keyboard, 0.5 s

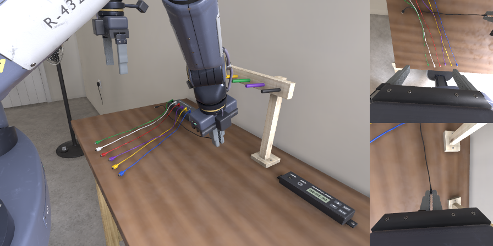R 96 314 554, 22 92 31, 80 -35 48, 6. L -183 138 644, 0 100 0, 52 0 -85, 110. Camera 1190, 1 43 90, 100 -2 0

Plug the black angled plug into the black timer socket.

R> d48 r9 s64 q4 l2 x6
